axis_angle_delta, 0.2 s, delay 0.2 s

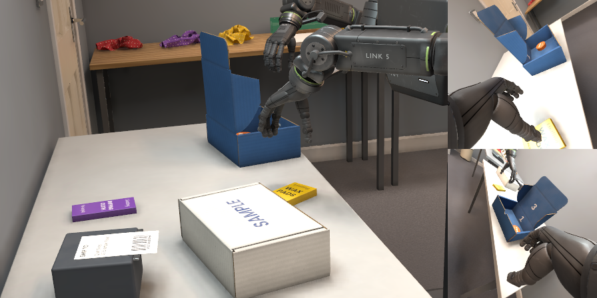R 278 -358 953, 7 5 -100, 82 57 9, 53, tips 12 7 104, 18 72 105, 3 73 105, -10 73 102, -23 72 91. L 492 142 917, -1 -1 -100, -45 89 0, 74, tips 12 4 105, 18 -83 105, 3 -83 105, -11 -83 102, -23 -83 88. Base. Camera 998 1267 1270, -30 -91 -29, -94 33 -7

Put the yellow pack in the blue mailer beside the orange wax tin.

right position: 0.0 0.0 0.0; rotation: 0.24 0.97 0.02 0.1; thumb: 0.0 0.0 0.0; index: 0.0 0.0 0.0; middle: 0.0 0.0 0.0; ring: 0.0 0.0 0.0; little: 0.0 0.0 0.0
left position: 2.4 4.4 -6.6; rotation: 0.05 -0.06 -1.00 4.3; gripper: 7.4; thumb: 0.0 0.0 0.0; index: 0.0 0.0 0.0; middle: 0.0 0.0 0.0; ring: 0.0 0.1 0.1; little: 0.0 0.0 0.0
base: 0.0 0.0 0.0
